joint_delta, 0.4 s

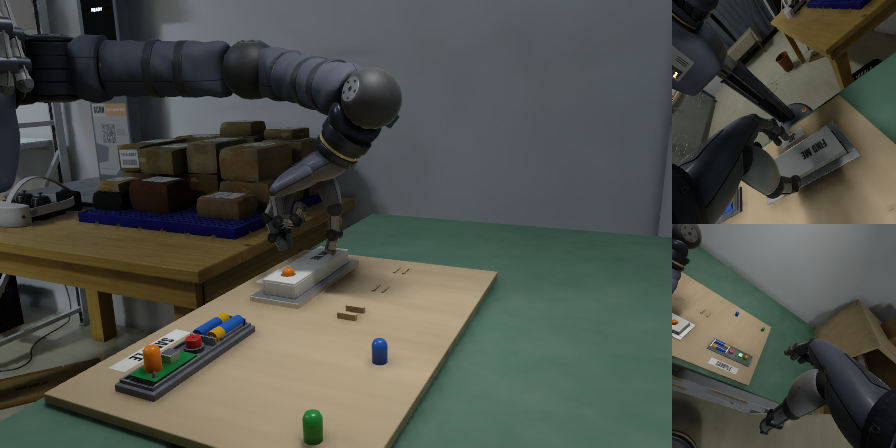R joints 113 32 -79 120 -99 99 -94, 446 -63 297, 0 0 -100, 100 0 0, 96, tips 15 -12 123, 21 106 124, 4 106 125, -13 107 122, -28 104 102. L joints 88 35 -98 59 114 -113 -145, 535 286 70, 0 -1 -100, 99 14 0, 56, tips 15 -11 124, 24 -83 125, 7 -82 125, -10 -40 65, -21 -39 59. Torso joints 669. Camera 999 -323 286, -55 80 -24, 83 56 -3

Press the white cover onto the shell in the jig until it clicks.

R501500500500501500500500 L568595480551585511637509t500504500i500496500m499495500r500500500l500500500
